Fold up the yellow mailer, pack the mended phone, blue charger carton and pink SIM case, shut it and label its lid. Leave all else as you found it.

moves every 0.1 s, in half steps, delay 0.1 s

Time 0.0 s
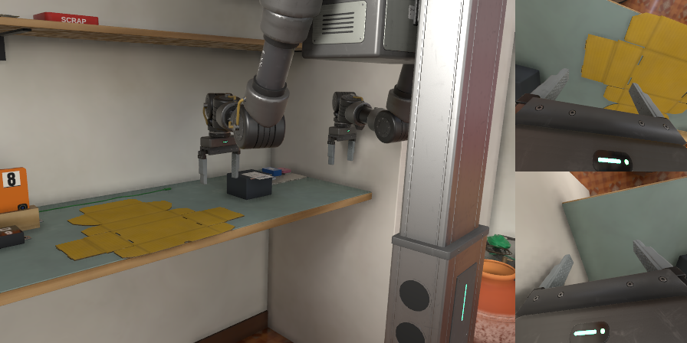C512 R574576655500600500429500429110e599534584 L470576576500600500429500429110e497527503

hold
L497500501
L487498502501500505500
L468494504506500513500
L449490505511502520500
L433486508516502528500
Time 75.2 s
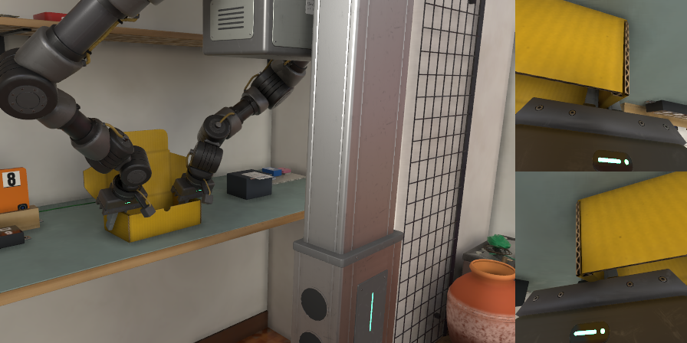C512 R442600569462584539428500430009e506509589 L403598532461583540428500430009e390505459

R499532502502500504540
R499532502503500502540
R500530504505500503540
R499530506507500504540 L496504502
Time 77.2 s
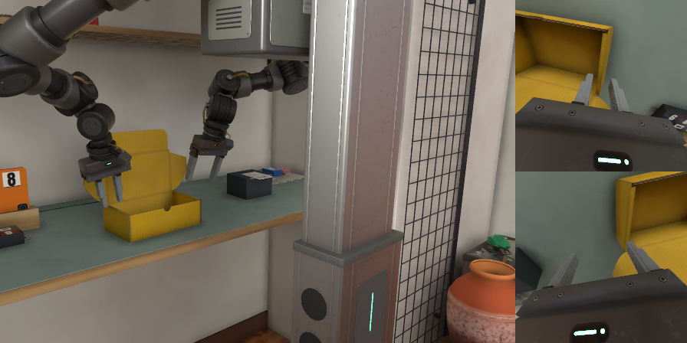C512 R457575581470595508436487424088e527498612 L405579528508597523422520440030e382494455

R567478584505494503500e592464545 L480452470516534496500
R563476584505496503500 L480452470516532496500
R563478587504498500500 L480450470516532496500
R561480590504500500500 L480450470516534496500
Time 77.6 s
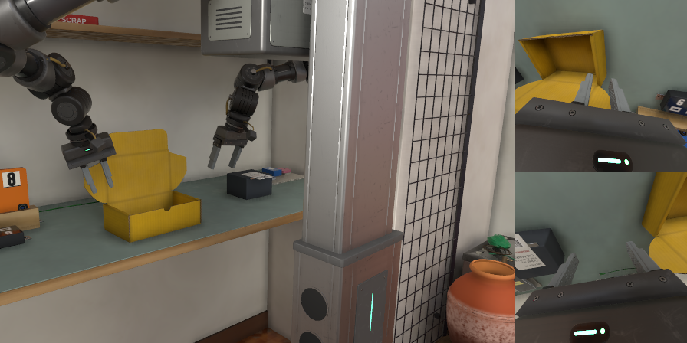C512 R471570599468594510440488421088e546490623 L401569521519594529412529463030e378486443

R559482591506500501500 L482452471515532497500
R558480593506502501500 L482452471515532497500
R557480594504506500500e566460513 L483454474518532497500
R554482595504508500500e557462509 L483458477520532498500
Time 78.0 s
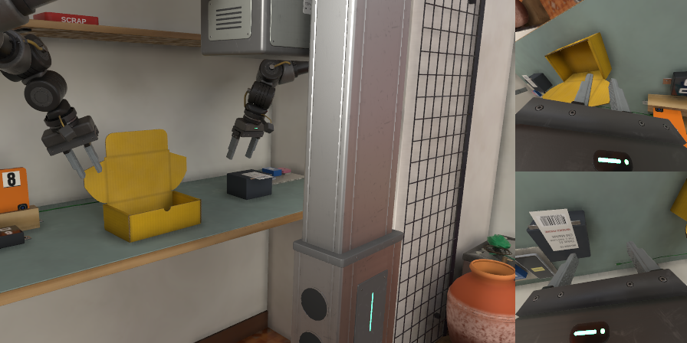C512 R484566619468594514440491421088e564483627 L397558515528589534407534489030e376478432

R551482596507510499500e550466505 L485462482521530500500
R549484595507510499500 L490466490522528501500
R551482600507510499500 L492468493524528502500
R552482599505510499500 L492472493523526504500
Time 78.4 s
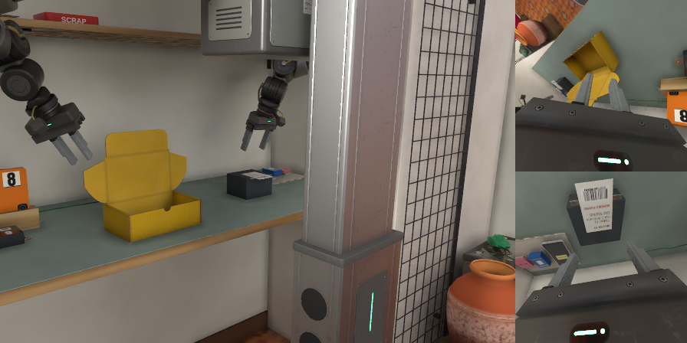C512 R495562640469593520435494424088e575475628 L394549511537584541407534516030e376473425

R549482595505512499500 L493472496523526504500
R547484591507512499500 L493472496524526502500
R542486584507510499500 L492474498524526502500
R537488572504508500500 L493476496521522503500
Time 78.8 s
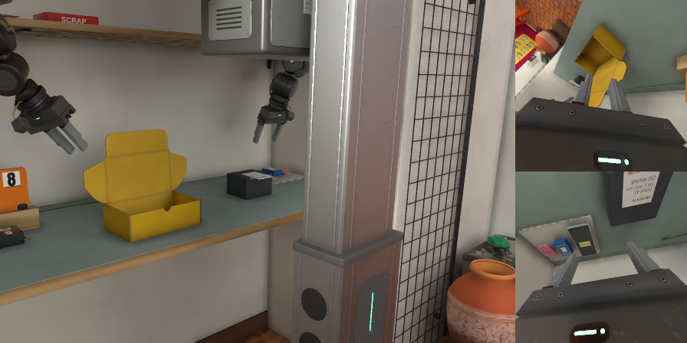C512 R505558660471592526429498430088e581471628 L393543510544577547412526539030e376470420

R528490555503506499500 L497480498520518502500
R519492539503504499500e501488503 L498484496515516502500
R510496519 L498488496511512501500
R503498506 L498492499506506501500
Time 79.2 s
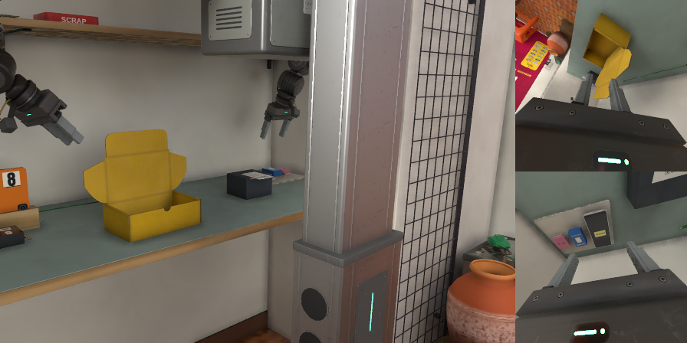C512 R512556673473592529426499433088e583469628 L391538509550571550419518555030e377468418

hold
L501500498500502500500
hold
L500500500
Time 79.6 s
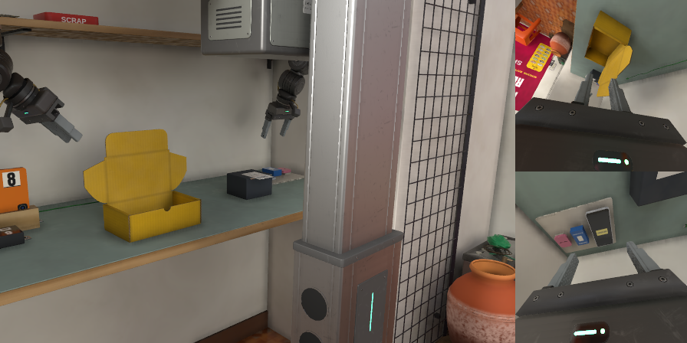C512 R512556674473592530426500433088e583468628 L391537509551570551420516558030e377468418

hold
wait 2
R498502499
hold
hold
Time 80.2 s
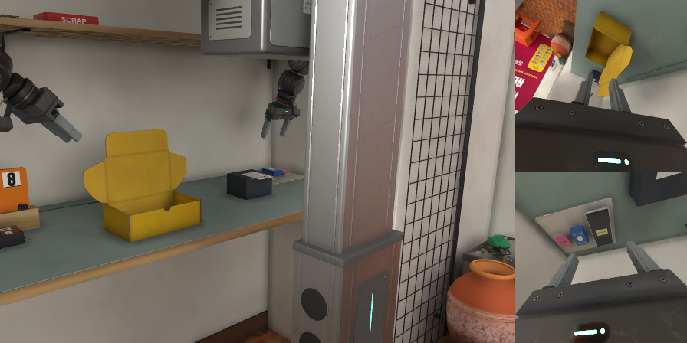C512 R512556674473592530426500433088e582469628 L391537509551570550420516558030e377468418

hold
R501502498 L500504500
R501512498e502512501 L500512500e498508499
R500526500e500526500 L500526500e498522499
R500540500e500540500 L500538500e501536498
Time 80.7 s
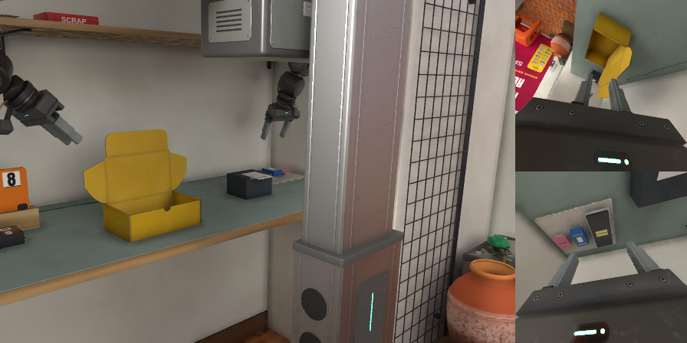C512 R512558673473592530426500433088e582470628 L391540509551570550420516558030e377468418

R500548500e498546499 L500550500e502544501
R500550500e498546499 L500550500e502546501
R500542500e500540500 L500542500e500540500
R500544500e500542500 L500542500e500542500
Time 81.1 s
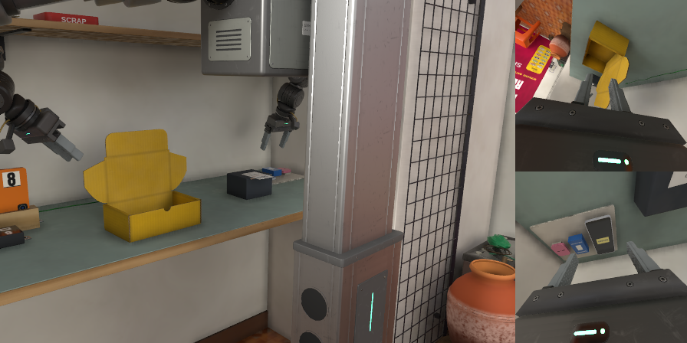C512 R512568674473592530426500433088e582479628 L391550509551570550420516558030e377477418

R500542500e500544500 L500542500e501544498
R500542500e500544500 L500542500e501544498
R500544500e500544500 L500544500e501542498
R500540500e502540501 L500540500e501540498
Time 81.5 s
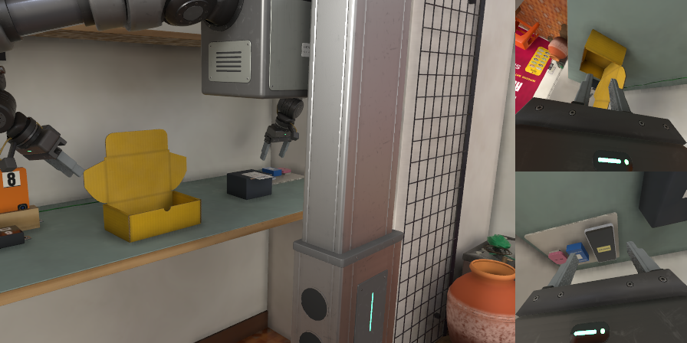C512 R512578673473592530426500433088e582488628 L391559509551570550420516558030e377487419

R501542498e502542501 L500542500e501544498
R502542501e503544499 L500542500e501544498
R500542500e500544500 L500542500e501542498
R500534500e502538501 L500534500e499538497
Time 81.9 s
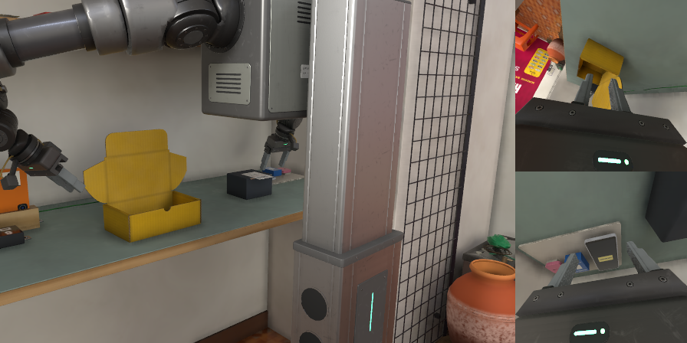C512 R512587674473592530426500433088e582497628 L391568509551570550420516558030e377496418

R500522500e502528501 L500522500e500528496
hold
hold
hold
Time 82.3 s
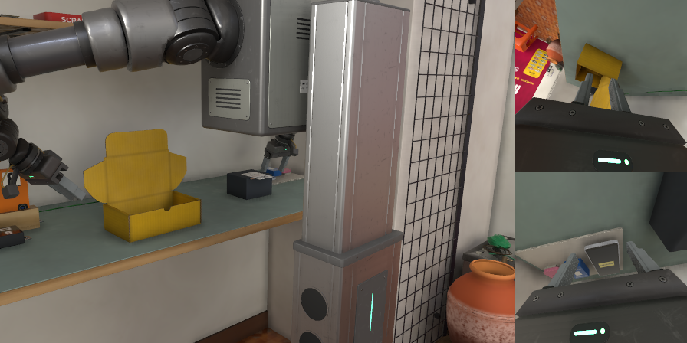C512 R512590674473592530426500433088e583503628 L391572509551570550420516558030e376502418

hold
hold
R483504518
R467508538
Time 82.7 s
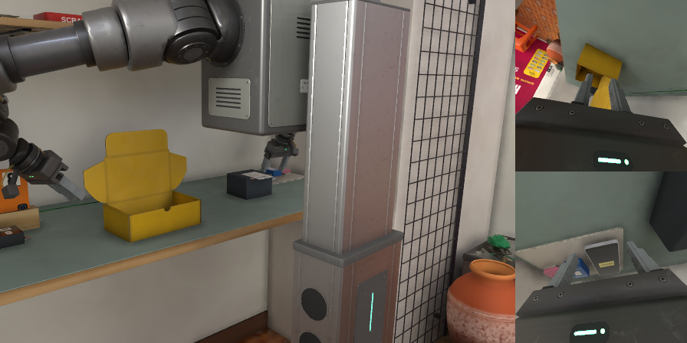C512 R512591674473592530426500433088e582503628 L391572509551570550420516558030e376502418

R452510556502502501500
R447512560
R453518554
R465522542
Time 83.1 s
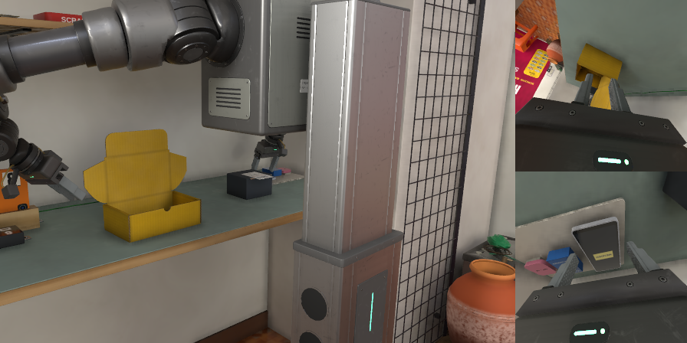C512 R501593685473591530425499434088e569506630 L391572509551570550420516558030e376502418

R478524527
R489522515
R496514507
hold
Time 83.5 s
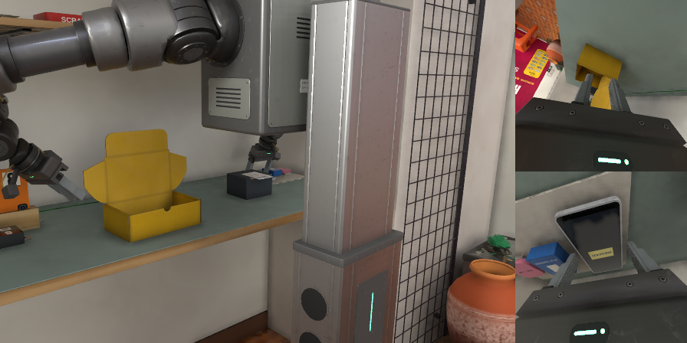C512 R497598691473591530425500434088e557509630 L391572509551570550420516558030e376502418

hold
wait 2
R500502500500500500493
hold
hold
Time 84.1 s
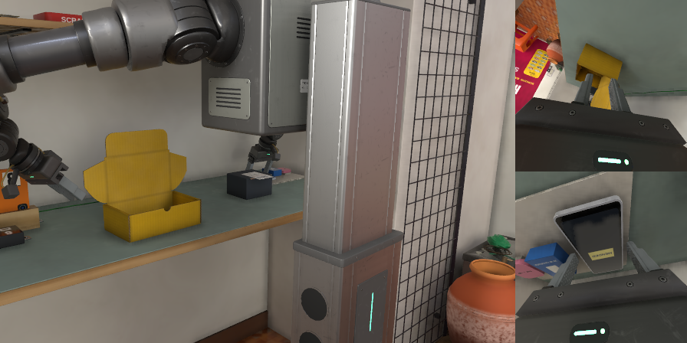C512 R497598691473591531425500434088e556510630 L391572509551570550420516558030e376502418

hold
R501498498500500500493
hold
R500500500500500500493
